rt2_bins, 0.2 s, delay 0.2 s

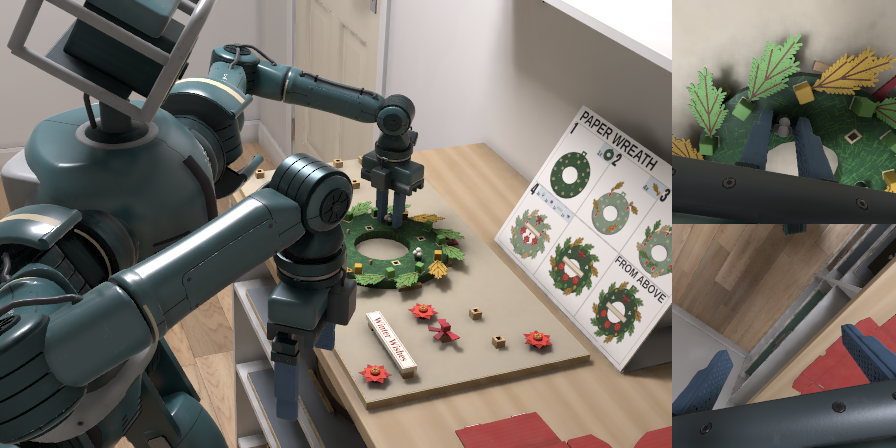R 363 -235 1150, 0 0 -100, 0 100 0, 110. L 261 565 888, 1 0 -100, 93 -37 1, 24. Base. Camera 606 -987 1778, -24 83 -50, 95 30 3

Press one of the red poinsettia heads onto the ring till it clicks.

0 128 128 128 128 128 128 0 129 127 145 128 128 128 200 128 128 128
